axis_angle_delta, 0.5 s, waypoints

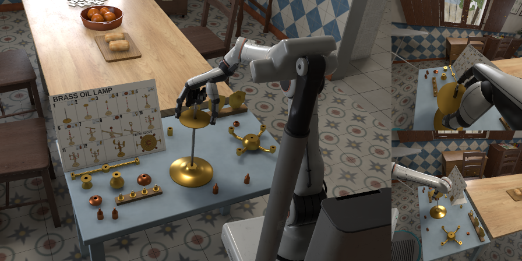R 554 178 1023, -38 20 -90, 50 87 -1, 74, tips 22 3 177, 22 132 178, 9 64 89, -15 61 80, -31 59 72. Camera -686 578 1975, 75 -24 -62, -27 -96 5

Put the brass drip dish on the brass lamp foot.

position: 0.0 0.0 -11.0; rotation: 0.30 -0.86 0.42 0.1; gripper: 5.8; thumb: 0.1 1.8 0.0; index: 0.1 -1.9 0.1; middle: 0.0 -0.1 0.0; ring: 0.0 0.0 0.0; little: 0.1 -0.1 0.0
